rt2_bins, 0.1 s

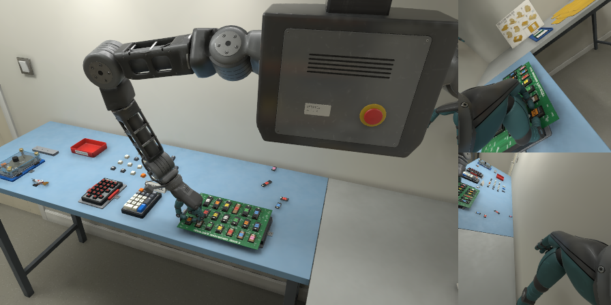R 352 -382 308, 1 0 -100, 64 77 0, 96, tips 15 -12 123, 21 106 124, 4 106 125, -13 107 122. L 68 390 20, 0 0 -100, 10 100 0, 10, tips 18 -28 107, 18 -63 108, 6 -44 66, -10 -42 59. Base. Camera -721 81 803, 83 19 -52, 23 -97 1

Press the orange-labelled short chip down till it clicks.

0 128 128 128 128 128 128 0 128 128 128 128 128 128 128 128 128 128 128 128 128 128 128 128 128 128 226 128 128 128 128 128 128 128 128 130 128 128 130 128 128 128
